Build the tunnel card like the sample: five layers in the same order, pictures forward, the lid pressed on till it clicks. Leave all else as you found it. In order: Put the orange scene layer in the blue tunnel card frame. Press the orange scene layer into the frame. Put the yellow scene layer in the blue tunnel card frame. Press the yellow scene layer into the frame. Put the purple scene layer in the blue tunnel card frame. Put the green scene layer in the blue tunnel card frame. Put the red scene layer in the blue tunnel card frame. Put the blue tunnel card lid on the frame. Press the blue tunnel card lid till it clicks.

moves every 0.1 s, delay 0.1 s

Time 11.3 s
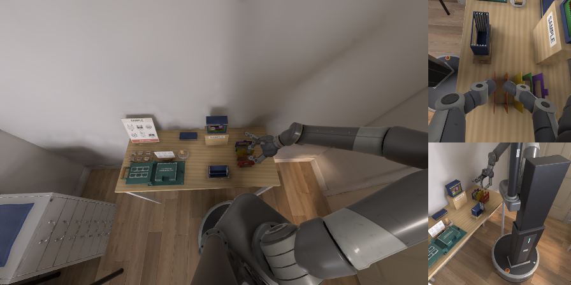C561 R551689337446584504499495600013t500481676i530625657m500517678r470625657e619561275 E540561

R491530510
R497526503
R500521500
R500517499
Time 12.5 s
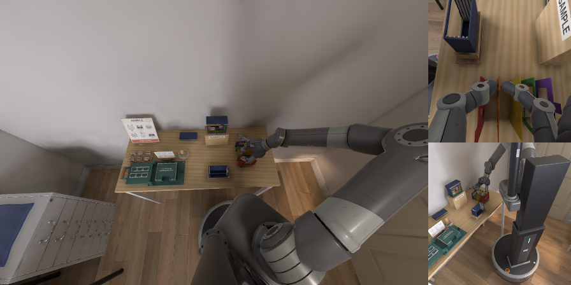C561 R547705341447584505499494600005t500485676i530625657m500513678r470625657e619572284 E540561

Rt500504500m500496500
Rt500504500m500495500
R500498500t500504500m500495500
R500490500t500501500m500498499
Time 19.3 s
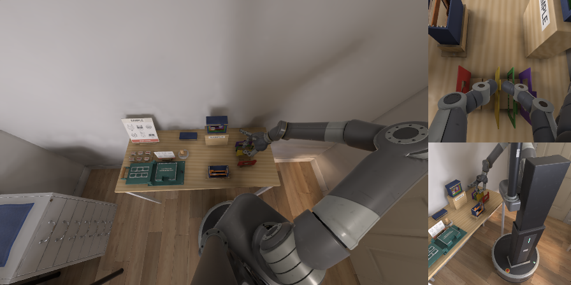C561 R552705352447585505500493600003t500486676i530622660m500512678r470622660e618575287 E540561

Rt500505500m500495500
Rt500505500m500495500
Rt500501499m500496498r500502498
Rt500504497i500499500m500491495r500499500
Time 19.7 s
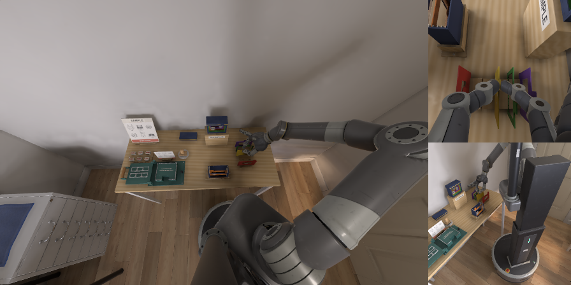C561 R552705352447585505500493600000t500488676i530622660m500510678r470621660e618574287 E540561

Rt500507496i500495504m500487493r500495504
Ri500493506r500493505
R500498500t500508497i500494504r500494504
R500490500i500495503r500497502
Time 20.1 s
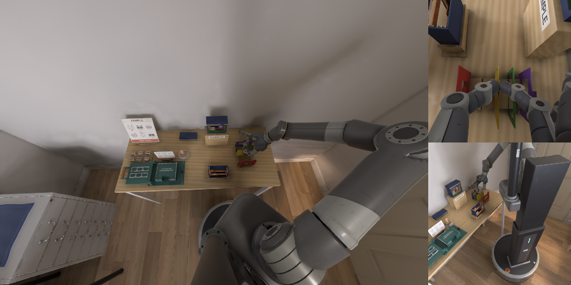C561 R551704352447585505500493600000t500488675i530611668m500508677r470608670e618574287 E540561

R500479500i500496503r500499500
R500466500i500492505e498479486
R499456500i500494504
R495452496i500497501
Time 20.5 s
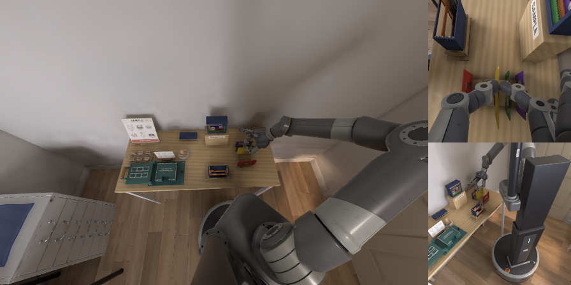C561 R551689352447585506500493600000t500488675i530605672m500509677r470603674e617565281 E540561

R488453492i500498501r500505497
R475465484i500497501
R463479476i500495502
R456492472500500500500
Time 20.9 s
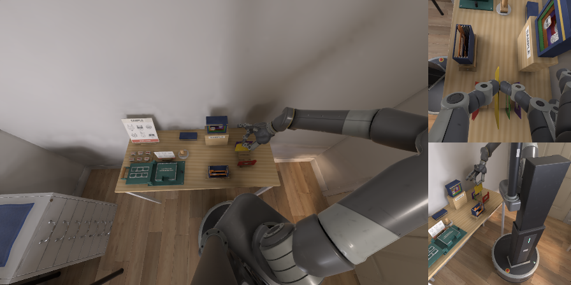C561 R539675344447585506500493600000t500488675i530600674m500509677r470607671e610552274 E540561

R455499470i500495502m500488495
R454502470i500495502
R455502470
R456502471500501500500
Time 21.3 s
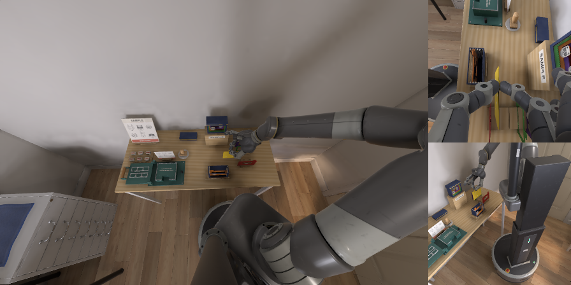C561 R521676332448585506500493600000t500488675i530595676m500509677r470607671e601546276 E540561

R458502473
R466501478
R477501484
R489500492
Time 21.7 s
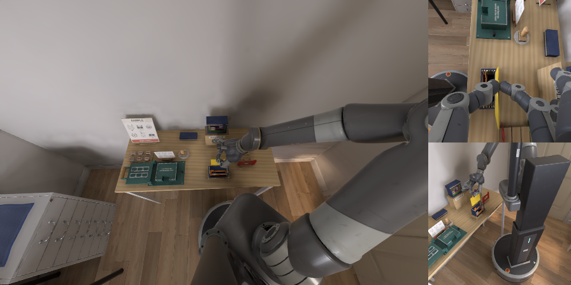C561 R506677322448585507501493600000t500488675i530595676m500509678r470607671e592542279 E540561

hold
hold
R501500500
R500501500
